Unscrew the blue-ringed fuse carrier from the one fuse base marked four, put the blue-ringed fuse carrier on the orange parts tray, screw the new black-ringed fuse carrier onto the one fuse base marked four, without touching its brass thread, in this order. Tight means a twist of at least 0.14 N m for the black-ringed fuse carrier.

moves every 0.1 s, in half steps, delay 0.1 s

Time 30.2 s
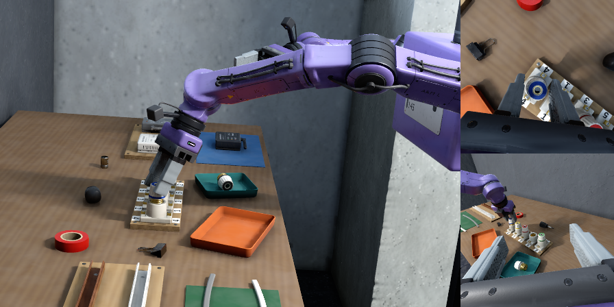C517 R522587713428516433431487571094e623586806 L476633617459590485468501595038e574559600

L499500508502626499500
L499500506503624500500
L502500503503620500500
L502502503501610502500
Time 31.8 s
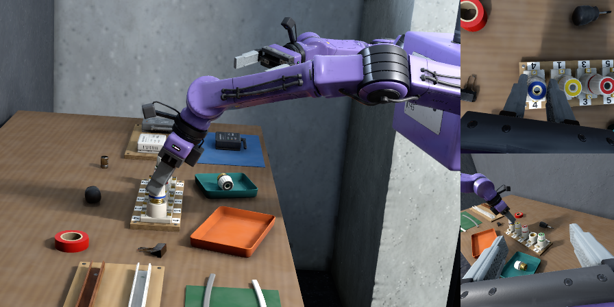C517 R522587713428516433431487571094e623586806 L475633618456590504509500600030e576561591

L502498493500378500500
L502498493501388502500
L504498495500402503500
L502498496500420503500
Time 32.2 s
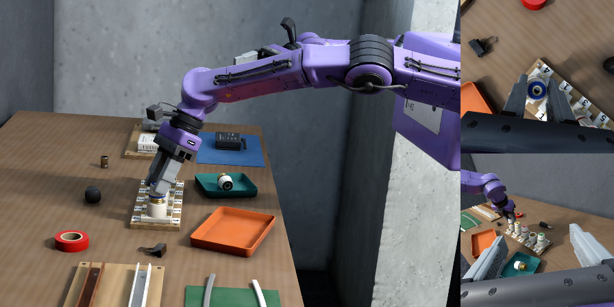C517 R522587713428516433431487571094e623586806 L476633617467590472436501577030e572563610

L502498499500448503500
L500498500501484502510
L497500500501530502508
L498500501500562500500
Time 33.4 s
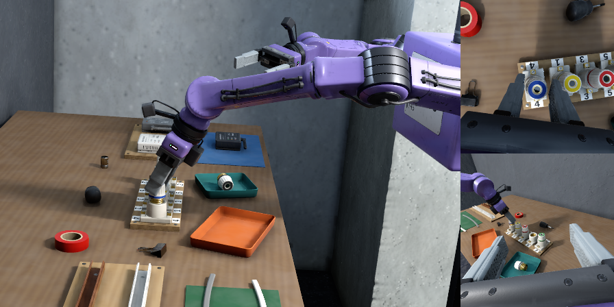C517 R522587712428516433431487571094e623586806 L476633619459590515536501593038e576562590

L502500503502598499500
L502500503503578500500
L502500503501548502500
L501502502500508500462
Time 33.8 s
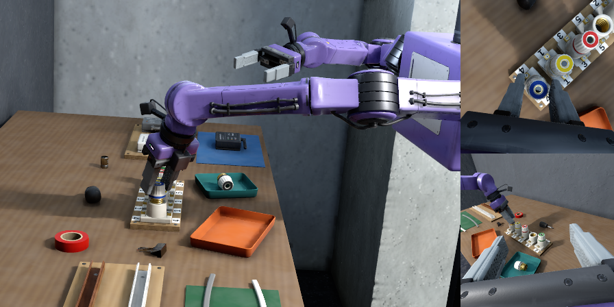C517 R522587712428516433431487571094e623586806 L476633619474590535580500560038e574572594

L500500500500464500500
L499498496500434500500
L497498492500412500500
L497498492500398500500
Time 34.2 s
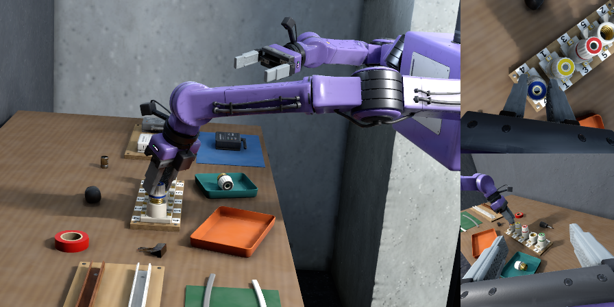C517 R523587712428516433431487571094e623586806 L476633619467590529566500575030e575571591

L498498491500384500500
L500498493500378500500e498438550
L501498492500376500500
L501498492500376500500
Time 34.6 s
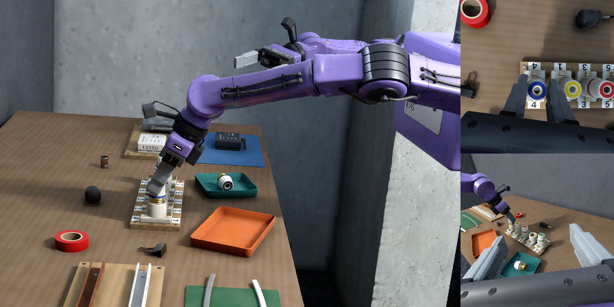C517 R522587713428516433431487571094e623586806 L475633618456590501503500600030e576561591

L502498493500380500500
L502498493498392501500
L504498495500404503500
L503498498500428503500
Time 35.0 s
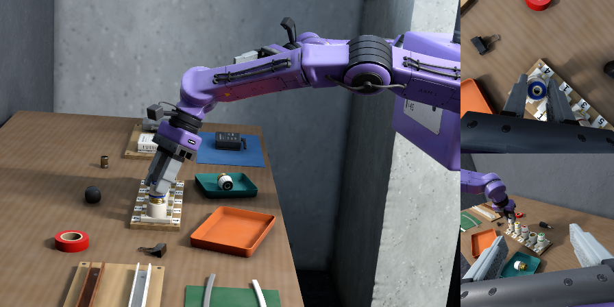C517 R522587713428516433431487571094e623586806 L476633617468590470433501574030e572564612

L502498499500458503500
L500498500501500502510
L497500500501540502508
L497500502501570502500
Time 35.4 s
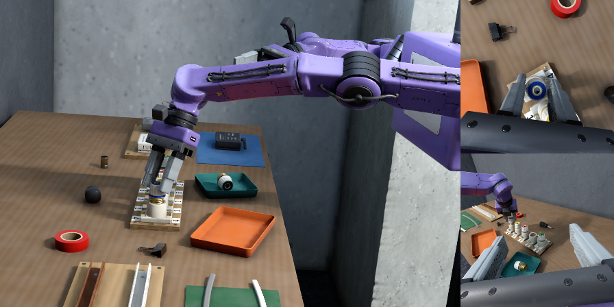C517 R522587713428516433431487571094e623586806 L476633616472590466423501564040e572570618

L498500504500592500500
L498500507502608499500
L499500508502620499500
L499500508502624499500
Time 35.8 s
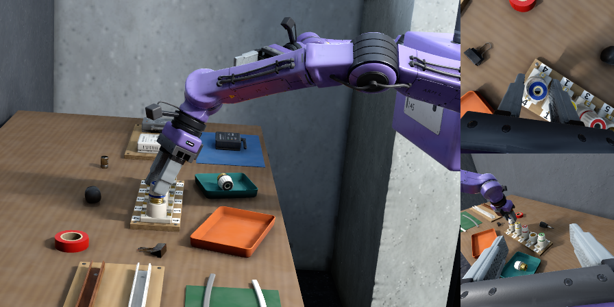C517 R522587713428516433431487571094e623586806 L475633617459590485468501595038e574559603

L500500507503624500500
L501500504502622499500
L502500503503616500500
L502500503501606502500
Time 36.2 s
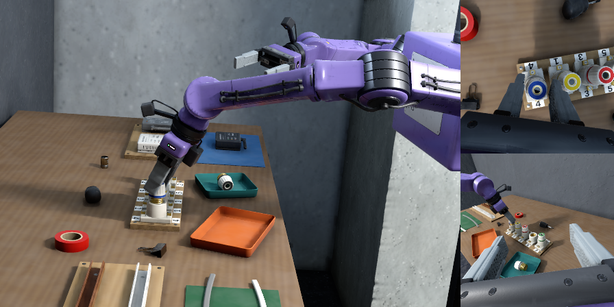C517 R522587712428516433431487571094e623586806 L475632618460590517541501591038e576563589

L502500503501596502500
L504500505500570500500
L502500503500538500462
L501500502500492500500
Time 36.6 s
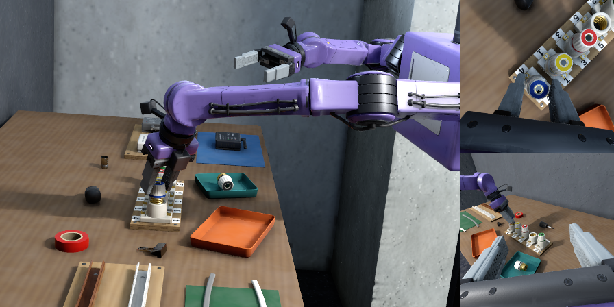C517 R522587712428516433431487571094e623586806 L476632619474590535581500558038e574573594

L496500495500452500500
L496500495500422500500e523442442
L497500492500404500500
L497500492500390500500
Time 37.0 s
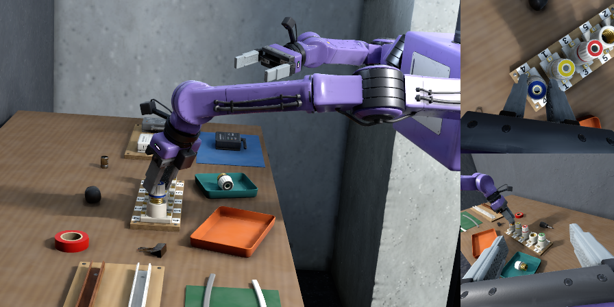C517 R523587712428516433431487571094e623586806 L476632619466590527562500578030e575570590

L498500491500382500500
L500500493500378500500
L500500493500376500500
L501500492500376500500
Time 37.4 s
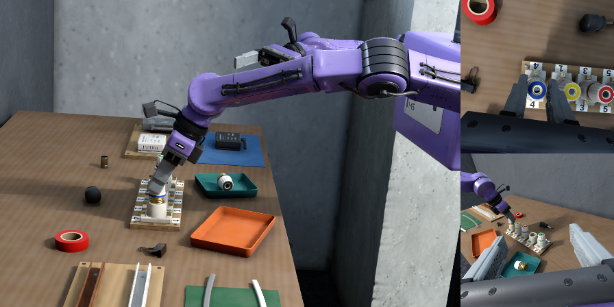C517 R522587713428516433431487571094e623586806 L475632618457590494487500599030e575558597

L502500493500386500500
L502500493500398503500
L502500496500412503500
L502500499500438503500
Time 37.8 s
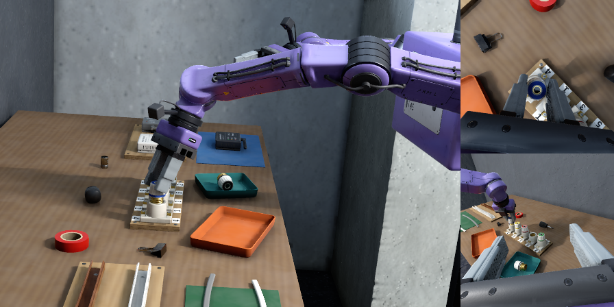C517 R522587713428516433431487571094e623586806 L476632617469590469430501571030e572565613

hold
hold
L500500500
hold
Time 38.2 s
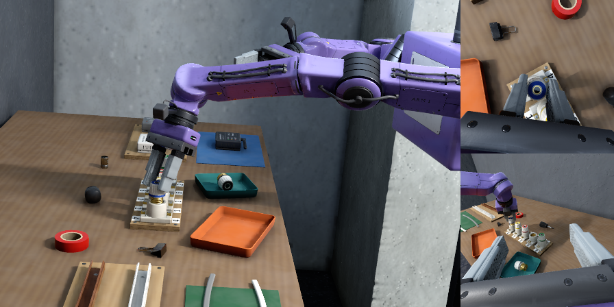C517 R522587712428516433431487571094e623586806 L476632617473590465420500560030e572571618

R500500500 L500500500500504500510
L499500498500526500508
L497502500500554500500
L497502502502580499500
L498502504502594499500e516444412
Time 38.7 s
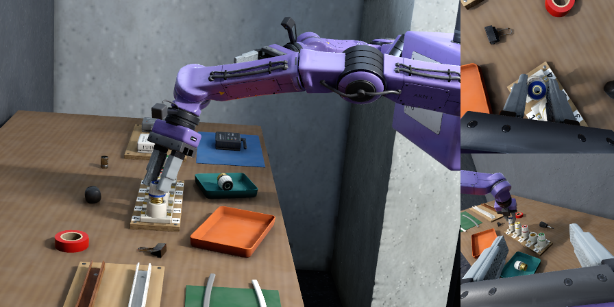C517 R522587713428516433431487571094e623586806 L476632617467589470433501575030e573562610

L498502504502604499500
L498502504502608499500
L499498506502608499500
L502498506500608500500
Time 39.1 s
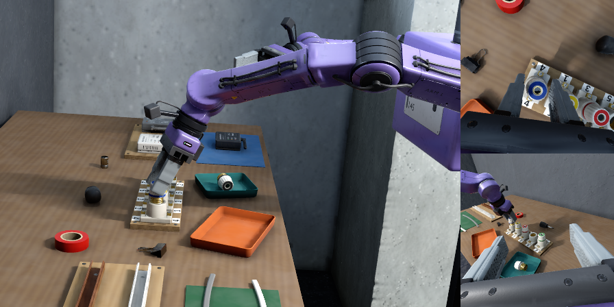C517 R522587712428516433431487571094e623586806 L475632618457590495489501599038e576559595

L501498504501592502500
L500500500501558502500
L499500498503508500462
L499500498502454499500
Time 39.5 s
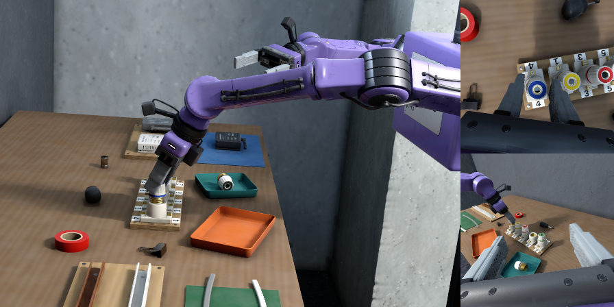C517 R522587712428516433431487571094e623586806 L475632618459590515536501593038e577563588

L498500494500416500500
R500500500 L500500493500398500500e490462566
L500500493500392500500
L501498494500390500500
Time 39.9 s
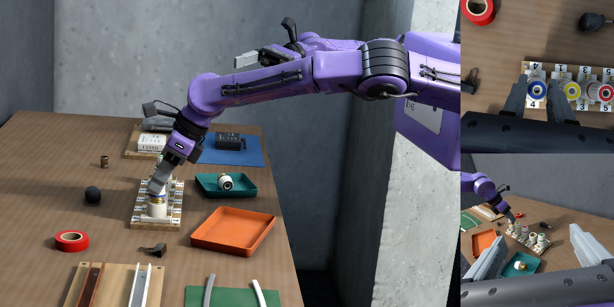C517 R522587713428516433431487571094e623586806 L475632618456590499499500600031e576559594

L501498494498394501500
L502498493498402501500
L504498495500412503500
L504492499501438502500
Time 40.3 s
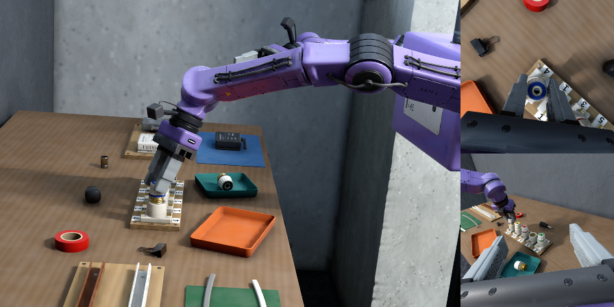C517 R522587713428516433431487571094e623587806 L475632617467590471434501575031e572565614

L504488502
L501488502
L501488502
hold
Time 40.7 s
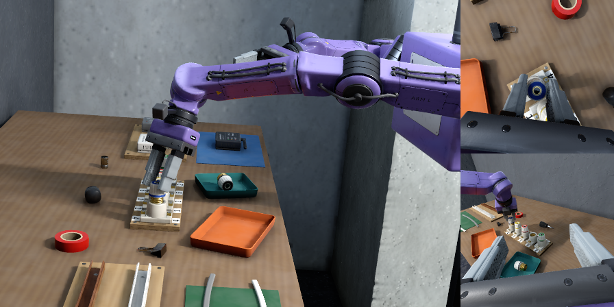C517 R522587712428516433431487571094e623587806 L476632616474590465420500560031e572570618

hold
hold
hold
hold
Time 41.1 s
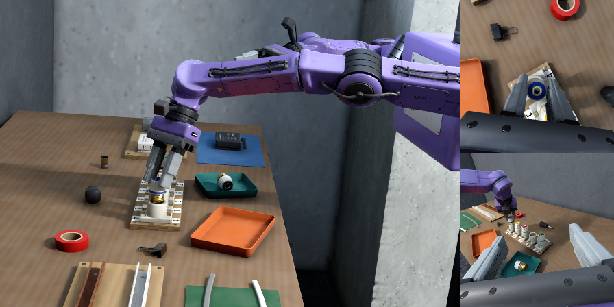C517 R522587713428516433431487571094e624587806 L476631617473590465420500561030e572569618

L503496500
L503490500
L509484498500496500500
L519480495502492499500
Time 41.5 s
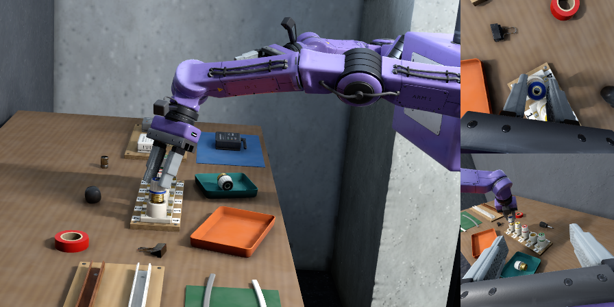C517 R522587713428516433431487571094e623587806 L476630617473590465420500561030e572568618

L538478491502484499500
L556478487503478498500
L576484484504470499500
L588492483506464498500
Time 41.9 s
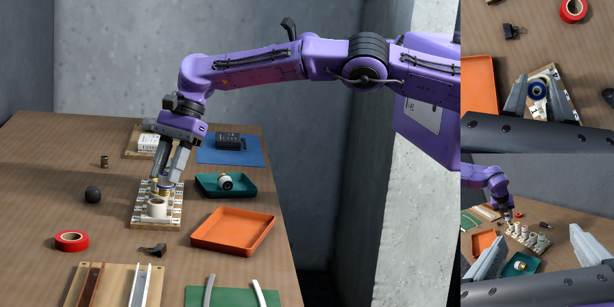C517 R522587713428516433431487571094e623587806 L481627616476590464416499554030e573558613

L597502481505460496500e530426464
L601508480505458496500e528436474
L598514480502456496500e529446475
L595520480502458496500e525460473
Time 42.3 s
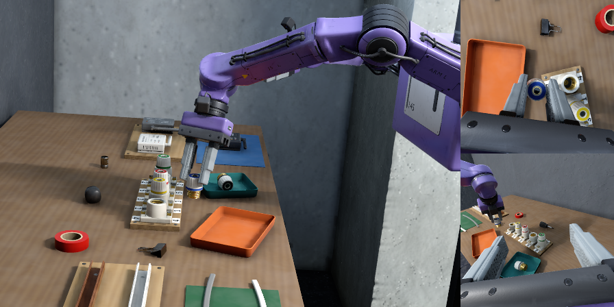C517 R522587712428516433431487571094e623586806 L497626613485591462406498534030e579545606

L583528484500464497500e517474479
L569536485500470497500e512486483
L550538489500476497500
L534536492502484499500
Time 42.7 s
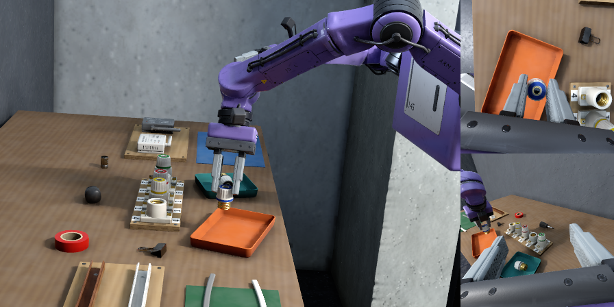C517 R522587712428516433431487571094e623586806 L512630609494592460401499513030e582539602

L518530497500492500500
L509522498
L503512500
hold
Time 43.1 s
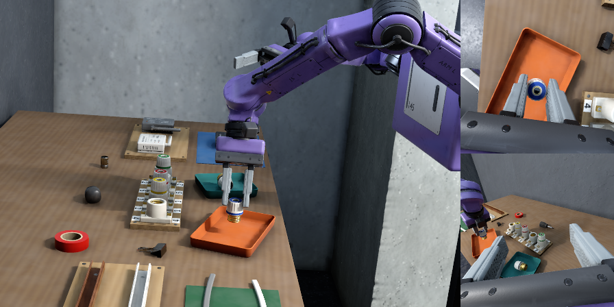C517 R522587713428516433431487571094e623586806 L516636608497592460400500505030e582540601

hold
hold
L500504500
L500510500499500498500
L500520500497500500500
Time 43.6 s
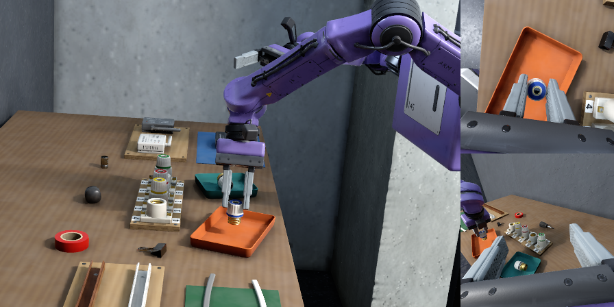C517 R522587713428516433431487571094e623586806 L517637608497592460400500505030e582540601

L499528498494500499500
L499528498
L500524497496500501500
L502514499
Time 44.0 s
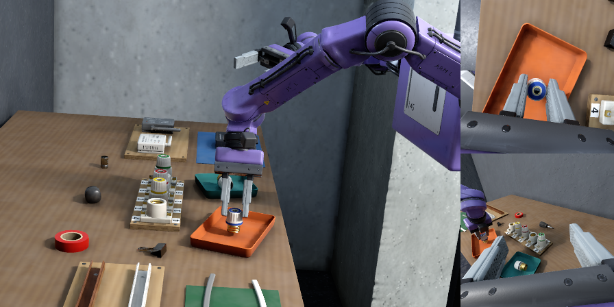C517 R522587713428516433431487571094e623586806 L516642608498591458400500505030e580543603

L502510499
hold
hold
hold
L500502500500500500516
